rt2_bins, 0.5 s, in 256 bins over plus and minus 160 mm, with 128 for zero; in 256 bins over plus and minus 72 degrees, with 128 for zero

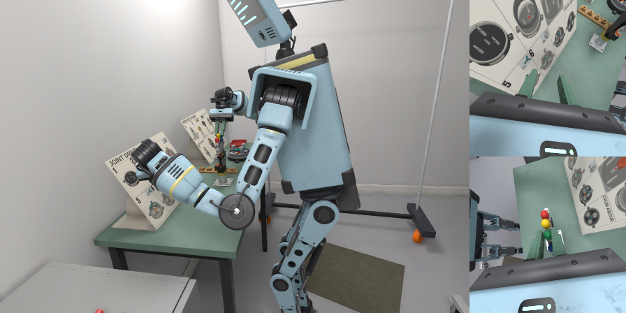R 370 -80 1047, -6 64 -77, 100 10 0, 16. L 457 298 972, 32 -62 -71, -89 -46 0, 41. Base. Camera -102 1049 1354, 32 -89 -33, -95 -31 -7

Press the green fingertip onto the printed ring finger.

0 128 128 123 128 128 128 255 128 128 128 128 128 128 160 128 128 128
